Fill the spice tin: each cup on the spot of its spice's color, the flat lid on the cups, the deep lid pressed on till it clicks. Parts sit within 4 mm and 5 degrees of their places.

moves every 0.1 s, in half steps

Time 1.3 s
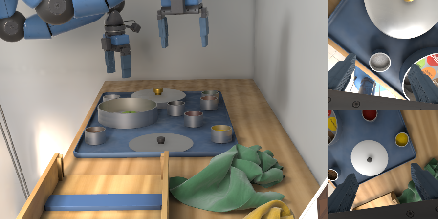C516 R517564596507600504595495471094e441534575 L467602688504600501554499416094e388558669

L500500500500500500460
R500500487501502496500 L496502499503498497460
R501498468502506490500 L492504497510498491460
R503498446504512482500 L487508495516496485500
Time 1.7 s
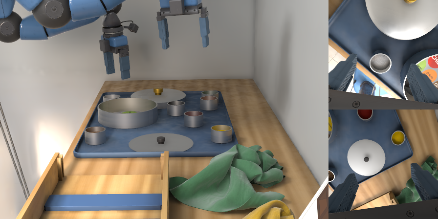C516 R518564591512599504594490467094e440536573 L466603688508599506556500417083e385558668

R502498424504516476500 L483510494521496478460
R503498410504518472500 L479512492523498472460
R504496408505520470500 L479512492524502470460
R505496410502520471500 L481512493522504470467
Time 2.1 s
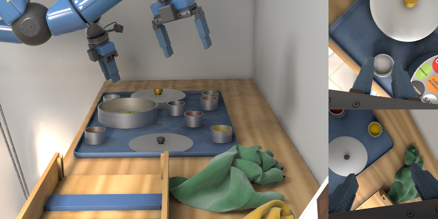C516 R519564572534594505584472454094e430544564 L462606687528593523556503417025e368558666

R505498410500520472500 L481512493519506471500
R505498410500518470500 L481512493517510470500
R506496408498518470500 L482512491518514468500
R504496408498520471500 L483510489515516469500
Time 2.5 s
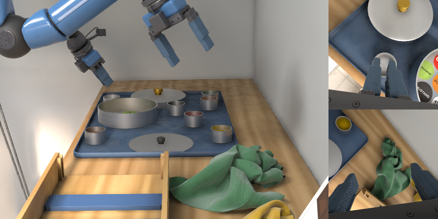C516 R520563552554584498568455443094e419550557 L458608685551580531550502413014e350554667

R504496408498520471500 L483510487513520471500
R505494406496520471500 L487508489509518476500
R503494405494518470500 L490504492504514482500
R504496408493518472500 L495502496502508490500
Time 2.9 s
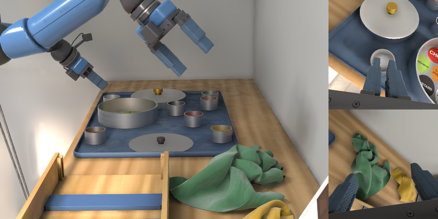C516 R521562531570570487548440436094e410554554 L455610683567569528539500408014e339549668

R503496411493518472500 L499500497501504496500
R502496426494516476500 L500500500
R500496447495512485500
R500496470497506490500
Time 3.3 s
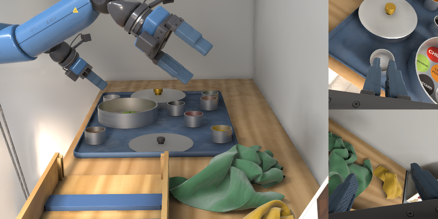C516 R521561516578558477531432434094e404555552 L455610683567568528538500408014e338549668

R500498489498502495500
R500500500
hold
hold
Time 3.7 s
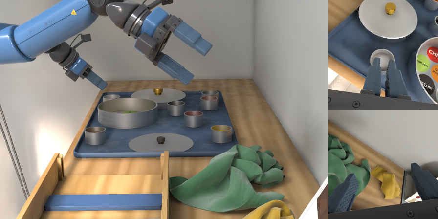C516 R521561516579557476530431435094e404555552 L455610683567568528538500408014e338549668

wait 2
R500498500
Re507510498 L500498500e496510501
Re510518497 Le494518500
R500498500e511522498 Le494522500
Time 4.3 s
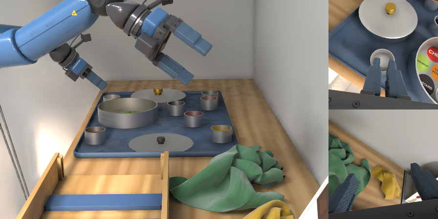C516 R521561516579557476530431435094e404557552 L455610683567568528538500408014e338551668

Re514524497 Le494526500
Re517530495 Le494530500
Re517532495 Le494534500
Re519532494 Le494536500
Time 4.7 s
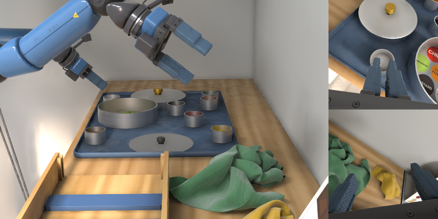C516 R521561516579557476530431435094e407564551 L455610683567568528538500408014e337557668

Re519534494 Le494536500
Re521532495 Le496538501
Re521532495 Le496538501
Re519528494 Le497534501
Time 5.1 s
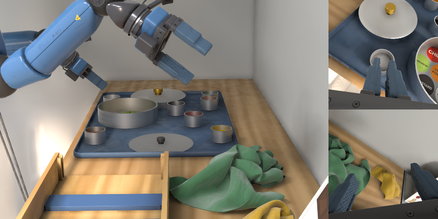C516 R521561516579557476530431435094e411571550 L455610683567568528538500408014e336566668

R500500500e517524495 L500500500e498530499
Re515520495 Le500526500
Re512516496 Le500520500
R500500500 L500500500
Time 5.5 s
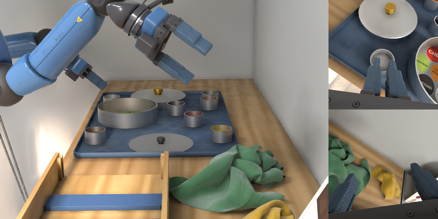C516 R521561516579557476530431435094e415576549 L455610683567568528538500408014e335571668

hold
hold
hold
hold
L515512506
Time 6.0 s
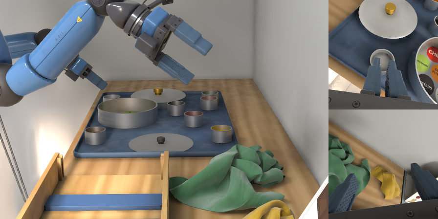C516 R521561516579557476530431435094e415576549 L455610683567568528538500408014e336572668

L528526510
L531532514
L529534513499500497500
L523528508
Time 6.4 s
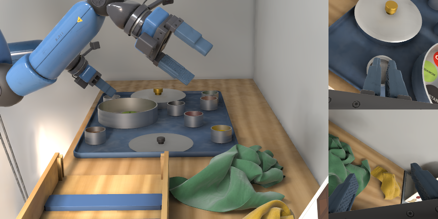C516 R522561516579557476530431435094e415576549 L462617685568568528538500408014e342575665

L511520504500500500516
L504510501
hold
L500500500
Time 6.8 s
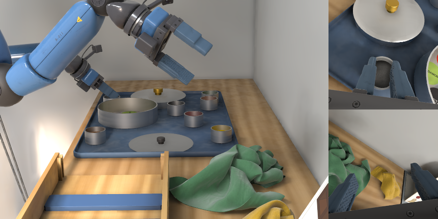C516 R521561516579557476530431435094e415576549 L463619686568568528538500408027e344575665

hold
hold
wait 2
L500480500
L500458500500504500500
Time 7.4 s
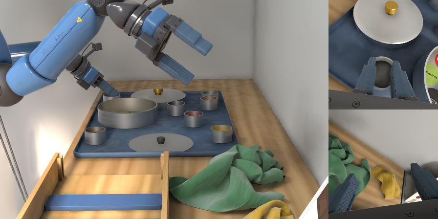C516 R521561516579557476530431435094e415576549 L463616686568568528538500407028e344575665

L500438494500510500500
L502428484500512500500
L503442456500514500500
L506466432500516500500
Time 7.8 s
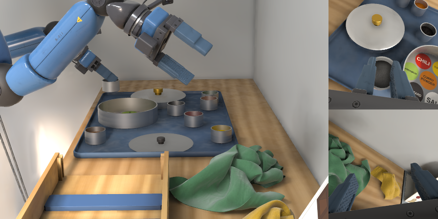C516 R521561515579557476530431435094e415576549 L464603679570568521528500404028e343575666

L509486412500516500500
L509498399500518500500
L509504395500520500500
L509504395500518500500
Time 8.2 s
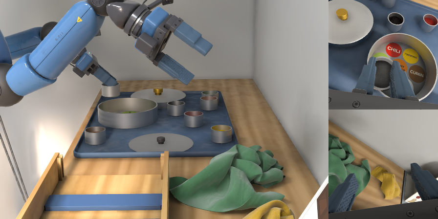C516 R521561516579557476530431435094e415576549 L466603657572568511515500401028e348577677

L507506407500516500500
L507512424498514499500
L504514448498510499500
L501512468500506500500
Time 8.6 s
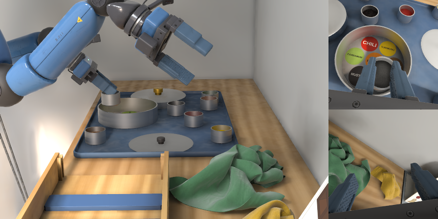C516 R521561515579557476530431435094e415576549 L467605642573568505506500400028e357579681

L500508487500504500500
hold
hold
hold
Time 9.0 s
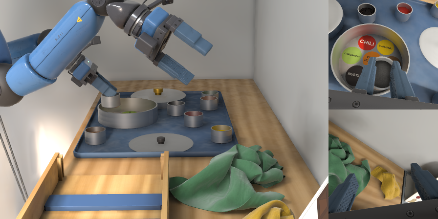C516 R521561516579557476530431435094e415576549 L467606641573568504505500400028e357579681

L499508497
L499518497
L500522500
L498526499
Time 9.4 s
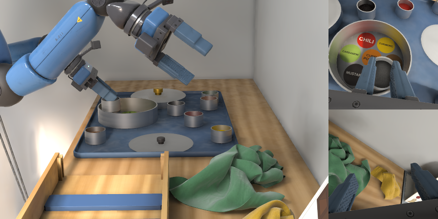C516 R521561516579557476530431435094e415576549 L467610641573568504505500400028e357579681

L496532499
L494536498
L494530498
L496522499500500500490
